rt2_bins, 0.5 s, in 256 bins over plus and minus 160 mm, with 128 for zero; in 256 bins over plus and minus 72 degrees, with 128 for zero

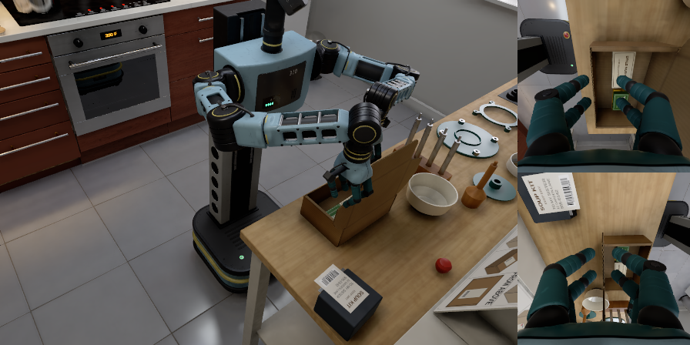R 556 -146 247, 0 9 -100, -100 -1 0, 22, tips 19 -19 131, 19 19 131, -19 19 131, -19 -19 131. L 417 89 152, 1 -7 -100, 100 2 1, 36, tips 19 25 131, 19 -27 132, -19 -27 131, -19 27 131. Base. Camera 922 -755 906, -56 48 -67, 60 80 8

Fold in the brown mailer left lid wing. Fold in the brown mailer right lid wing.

0 128 128 128 128 128 128 205 128 128 128 128 128 128 128 128 128 128 128 128 185 178 186 127 128 128 230 128 123 126 128 138 125 128 138 125 128 119 125 128 128 128
